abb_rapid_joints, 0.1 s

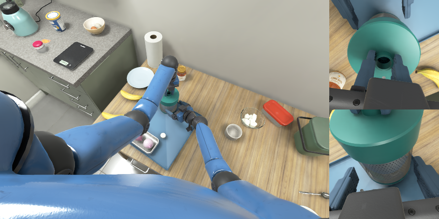R joints -22 13 60 60 -30 -73, 578 88 87, 54 68 -49, 78 -62 0, 94. L joints -8 32 65 0 -97 -142, 617 135 166, 0 0 -100, -49 87 0, 30. Torso joints 768. Base. Camera 92 17 917, 48 13 -87, 26 -97 0
T_ROB_R: MoveAbsJ [-21.9,12.7,59.9,60.5,-29.8,-72.5], vmax, fine, tool0;
T_ROB_R: g_MoveTo 94.0;
T_ROB_L: MoveAbsJ [-8.4,32.2,65.1,0.2,-97.2,-142.3], vmax, fine, tool0;
T_ROB_L: g_MoveTo 29.6;
Set_torso [768.2];
Set_base [0.0,0.0,0.0];

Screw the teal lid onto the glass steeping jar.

T_ROB_R: MoveAbsJ [-22.4,14.5,57.4,60.9,-29.2,-72.8], vmax, fine, tool0;
T_ROB_L: MoveAbsJ [-8.3,32.1,64.1,0.2,-96.2,-158.4], vmax, fine, tool0;
T_ROB_L: g_MoveTo 0.0;
Set_base [0.2,-0.1,0.0];
